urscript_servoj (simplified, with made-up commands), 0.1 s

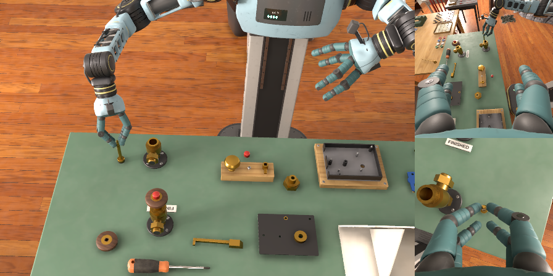R joints -4 63 16 97 75 -75 67, 491 -476 77, 46 19 -87, 37 -93 0, 7, tips 19 -11 131, 19 12 131, -19 12 131, -19 -12 131. L joints 74 37 -37 97 -73 86 -124, 481 54 363, 5 -81 -59, -99 1 -11, 112, tips 19 66 131, 19 -66 131, -19 -66 131, -19 66 131. Torso joints 696. Base. Camera 1370 -155 1159, -64 -4 -77, -8 100 1
right: servoj([-0.0775, 1.0982, 0.2762, 1.6846, 1.3170, -1.3069, 1.1629])
right: rq_move(240)
right: set_thumb([0.019, -0.011, 0.131])
right: set_index([0.019, 0.012, 0.131])
right: set_middle([-0.019, 0.012, 0.131])
right: set_ring([-0.019, -0.012, 0.131])
left: servoj([1.2851, 0.6414, -0.6533, 1.6877, -1.2661, 1.4994, -2.1609])
left: rq_move(0)
left: set_thumb([0.019, 0.066, 0.131])
left: set_index([0.019, -0.066, 0.131])
left: set_middle([-0.019, -0.066, 0.131])
left: set_ring([-0.019, 0.066, 0.131])
set_torso([0.696])
set_base([0.000, 0.000, 0.0000])

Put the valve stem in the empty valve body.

right: servoj([-0.0772, 1.0956, 0.2724, 1.6820, 1.3147, -1.3030, 1.1607])
right: rq_move(255)
right: set_thumb([0.019, -0.005, 0.131])
right: set_index([0.019, 0.007, 0.131])
right: set_middle([-0.019, 0.009, 0.131])
right: set_ring([-0.019, -0.008, 0.131])
